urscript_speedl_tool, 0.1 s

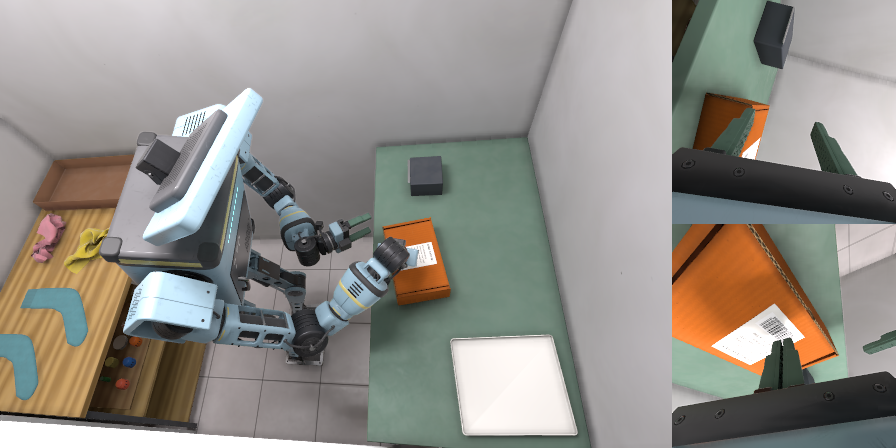R -11 1114 514, 12 91 41, -96 0 27, 1. L -112 1098 623, 88 15 45, 13 -99 7, 70. Base. Camera 1229, -16 85 49, 98 19 0

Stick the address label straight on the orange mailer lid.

speedl(in_tool([0.080, -0.009, -0.152, 0.16, -0.23, 0.27]), a=5) # right
rq_move(159) # right
speedl(in_tool([0.000, 0.000, 0.000, 0.00, 0.00, 0.00]), a=5) # left
rq_move(93) # left
set_base([0.000, 0.000, 0.00])
